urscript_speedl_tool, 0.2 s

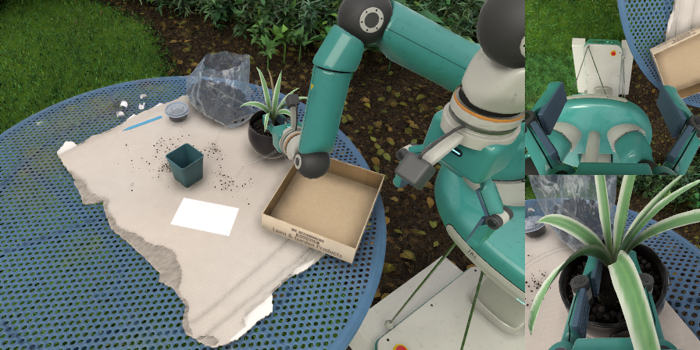R 31 623 816, -32 24 92, 95 3 32, 24. L 211 372 311, 0 100 0, -56 0 83, 96. Camera 729, 0 71 70, 100 -1 0

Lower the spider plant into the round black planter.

speedl(in_tool([0.000, 0.000, 0.000, 0.00, 0.00, 0.00]), a=5) # right
rq_move(147) # right
speedl(in_tool([0.000, 0.000, 0.000, 0.00, 0.00, 0.00]), a=5) # left
rq_move(0) # left
